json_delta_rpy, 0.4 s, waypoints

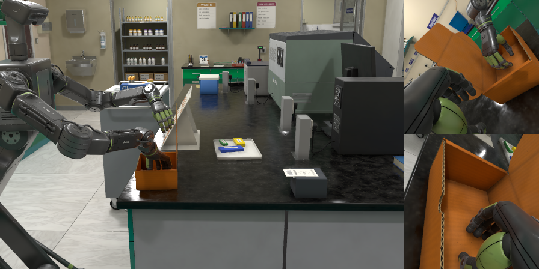R 509 -51 17, 0 2 -100, 49 87 2, 34, tips 16 24 123, 21 73 125, 4 73 125, -13 76 122, -28 78 110. L 541 197 151, 28 -30 -91, -13 93 -34, 46, tips 14 -17 124, 21 -78 125, 4 -78 125, -13 -78 122, -27 -80 110. Base. Camera 568 -1660 600, 8 97 -25, 100 -8 -1

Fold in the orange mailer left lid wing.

{"right": {"position": {"x": -3.6, "y": -4.7, "z": -15.4}, "rotation": {"roll": -1.0, "pitch": 0.6, "yaw": 0.2}, "grip": 0.41, "thumb": {"thumb_x": -0.5, "thumb_y": -4.5, "thumb_z": 1.1}, "index": {"index_x": -0.1, "index_y": 1.5, "index_z": 0.6}, "middle": {"middle_x": -0.1, "middle_y": 1.1, "middle_z": 0.1}, "ring": {"ring_x": 0.0, "ring_y": 0.1, "ring_z": 0.0}, "little": {"little_x": -0.1, "little_y": 0.2, "little_z": 0.0}}, "left": {"position": {"x": 69.5, "y": 12.9, "z": -7.6}, "rotation": {"roll": -10.3, "pitch": 6.0, "yaw": 3.4}, "thumb": {"thumb_x": 0.1, "thumb_y": 0.3, "thumb_z": 0.0}, "index": {"index_x": 0.0, "index_y": -0.1, "index_z": 0.0}, "middle": {"middle_x": 0.0, "middle_y": -0.5, "middle_z": 0.0}, "ring": {"ring_x": 0.0, "ring_y": -0.1, "ring_z": 0.0}, "little": {"little_x": 0.0, "little_y": -0.2, "little_z": 0.0}}, "base": {"forward": 0.1, "left": -0.1, "turn_left": 0.0}}
